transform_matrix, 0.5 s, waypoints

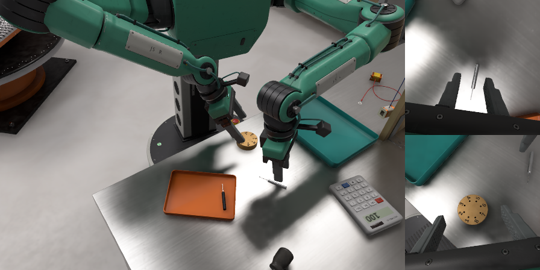R 446 -87 66, 29 48 -83, 86 -51 0, 88. L 615 -60 54, 15 13 -98, 63 -78 -1, 37. Camera 1005 -435 684, -65 27 -71, 39 92 0
right matrix: 0.416 0.862 0.289 0.446 0.714 -0.506 0.484 -0.087 0.563 0.005 -0.826 0.066; gripper: 0.088
left matrix: 0.764 0.628 0.148 0.615 0.614 -0.778 0.130 -0.060 0.197 -0.008 -0.980 0.054; gripper: 0.037

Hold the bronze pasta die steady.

right matrix: 0.417 0.862 0.288 0.449 0.714 -0.507 0.483 -0.078 0.563 0.004 -0.827 0.041
left matrix: 0.765 0.627 0.147 0.619 0.614 -0.779 0.130 -0.064 0.196 -0.009 -0.981 0.030
